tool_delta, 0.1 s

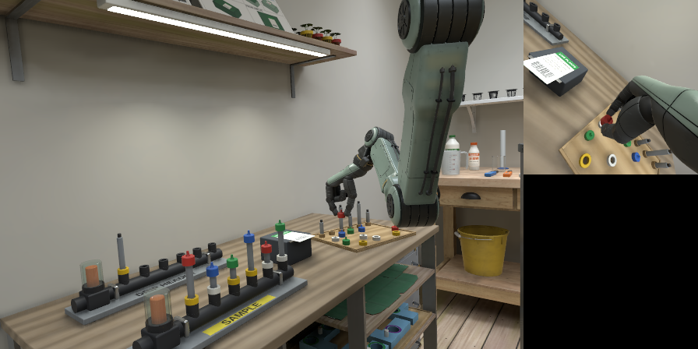R 247 256 1237, -2 100 2, -81 -3 59, 9, tips 19 36 149, 21 74 150, 8 53 81, -13 49 72. Base. Camera 378, -1 10 100, 100 6 0

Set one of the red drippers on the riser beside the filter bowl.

R548523489499501503491t502512497i502488497m500500496r500501497 B500500500
